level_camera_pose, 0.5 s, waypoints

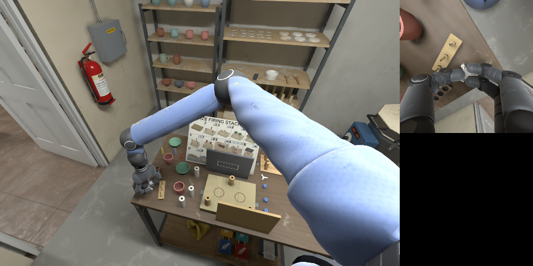R -267 854 486, 0 100 0, -82 0 -57, 1, tips 0 -14 159, 15 9 160, -15 9 160. Base. Camera 906, 0 68 73, 100 0 0
R433714372500600500418500443001t500500500i500500500m500500500 B500500500

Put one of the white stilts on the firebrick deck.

R465705372500600500466500406000t500506497i500495498m500495498
